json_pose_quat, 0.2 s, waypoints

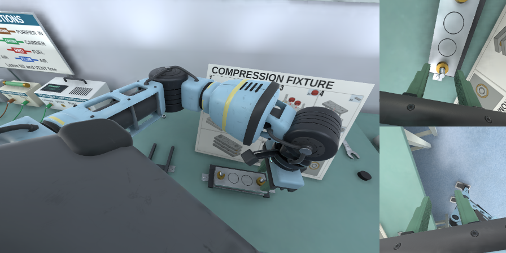R 340 -371 171, 1 -1 -100, -87 -49 -1, 41. L 428 -21 69, 1 0 -100, 87 49 1, 43. Base. Head 39 50. Camera 180 48 472, 50 40 -76, 62 -78 0
{"right": {"position": [0.340, -0.371, 0.171], "rotation": [0.000, 0.862, -0.507, 0.008], "gripper": 0.041}, "left": {"position": [0.428, -0.021, 0.069], "rotation": [0.005, 0.505, 0.863, 0.001], "gripper": 0.043}, "base": [0.000, 0.000, 0.000], "head": [0.674, 0.869]}

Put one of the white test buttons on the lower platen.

{"left": {"position": [0.420, 0.007, 0.095], "rotation": [0.005, 0.494, 0.870, 0.001]}}
